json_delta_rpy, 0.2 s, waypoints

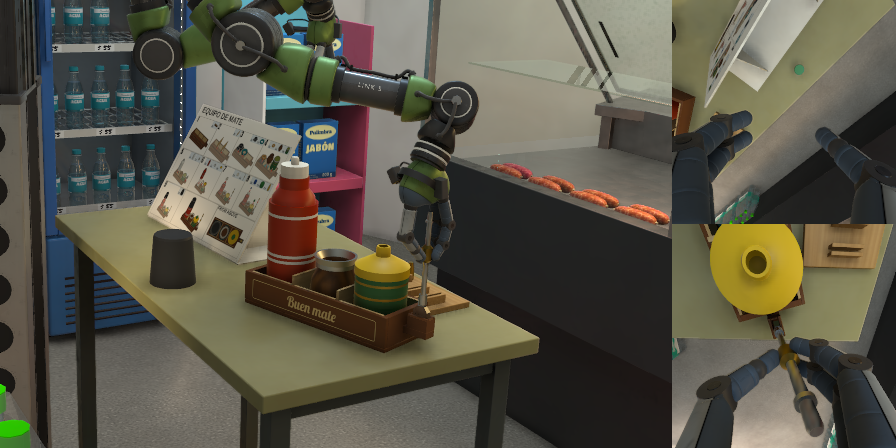R 612 -387 170, 11 7 -99, 83 54 13, 7, tips 0 -11 145, 12 14 146, -12 11 146. L 502 234 343, 0 0 -100, 46 89 0, 64, tips 0 41 146, 12 -40 147, -12 -40 147. Base. Camera 247 -1935 666, 13 95 -28, 99 -13 5

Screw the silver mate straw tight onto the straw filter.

{"right": {"position": {"x": -1.1, "y": 0.9, "z": 0.3}, "rotation": {"roll": 0.0, "pitch": 0.0, "yaw": -33.8}, "grip": 0.00, "thumb": {"thumb_x": 0.0, "thumb_y": 13.1, "thumb_z": -5.8}, "index": {"index_x": 0.0, "index_y": -11.4, "index_z": -4.4}, "middle": {"middle_x": 0.0, "middle_y": -9.5, "middle_z": -4.1}}, "left": {"position": {"x": -0.1, "y": -0.3, "z": 0.1}, "thumb": {"thumb_x": 0.0, "thumb_y": 0.2, "thumb_z": 0.3}, "index": {"index_x": 0.0, "index_y": 0.3, "index_z": 0.0}, "middle": {"middle_x": 0.0, "middle_y": -0.4, "middle_z": 0.0}}, "base": {"forward": 0.2, "left": 0.0, "turn_left": 0.0}}
